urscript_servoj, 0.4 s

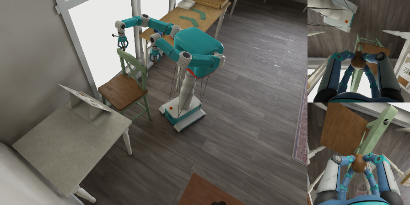R joints 95 68 -77 65 102 -101 -155, 546 -423 351, -1 -1 -100, -99 12 1, 28, tips 0 -20 122, 21 0 122, 0 22 122, -21 0 122. L joints 109 9 -63 66 -80 101 149, 408 -99 348, 0 -1 -100, 37 93 -1, 27, tips 0 20 122, 21 0 122, 0 -21 122, -20 0 122. Torso joints 405. Base. Camera 1112 906 1302, -35 -51 -78, -83 56 1
servoj([1.6638, 1.1814, -1.3366, 1.1260, 1.7731, -1.7665, -2.7055]) # right
rq_move(198) # right
set_thumb([0.000, -0.020, 0.122]) # right
set_index([0.021, 0.000, 0.122]) # right
set_middle([0.000, 0.022, 0.122]) # right
set_ring([-0.021, 0.000, 0.122]) # right
servoj([1.8949, 0.1604, -1.1074, 1.1505, -1.4048, 1.7633, 2.6054]) # left
rq_move(200) # left
set_thumb([0.000, 0.020, 0.122]) # left
set_index([0.021, 0.000, 0.122]) # left
set_middle([0.000, -0.021, 0.122]) # left
set_ring([-0.020, 0.000, 0.122]) # left
set_torso([0.405])
set_base([0.000, 0.000, 0.0000])

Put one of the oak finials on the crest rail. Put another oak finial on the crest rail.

servoj([1.6650, 1.1745, -1.3369, 1.1177, 1.7709, -1.7668, -2.7079]) # right
rq_move(227) # right
set_thumb([0.000, 0.005, 0.106]) # right
set_index([-0.015, 0.003, 0.095]) # right
set_middle([-0.001, -0.016, 0.093]) # right
set_ring([0.014, 0.003, 0.098]) # right
servoj([1.8934, 0.1654, -1.1068, 1.1550, -1.4044, 1.7641, 2.6054]) # left
rq_move(229) # left
set_thumb([0.000, -0.005, 0.106]) # left
set_index([-0.015, 0.000, 0.096]) # left
set_middle([0.002, 0.015, 0.095]) # left
set_ring([0.016, 0.000, 0.095]) # left
set_base([0.027, 0.008, -0.2060])
